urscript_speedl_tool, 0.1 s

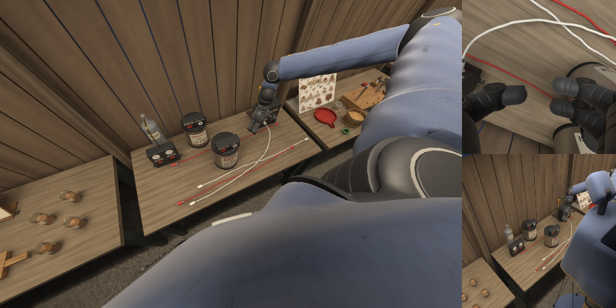R 154 727 636, -6 100 5, -61 1 -79, 28, tips 0 -26 159, 15 25 160, -15 25 160. Base. Head -26 58. Camera 970, 0 85 52, 100 0 0

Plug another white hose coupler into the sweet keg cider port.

speedl(in_tool([-0.047, 0.234, -0.141, -0.07, -0.01, -0.46]), a=5)
rq_move(207)
set_thumb([0.000, 0.000, 0.000])
set_index([0.000, 0.000, 0.000])
set_middle([0.000, 0.000, 0.000])
set_base([0.000, 0.000, 0.00])
set_head([0.00, 0.00])
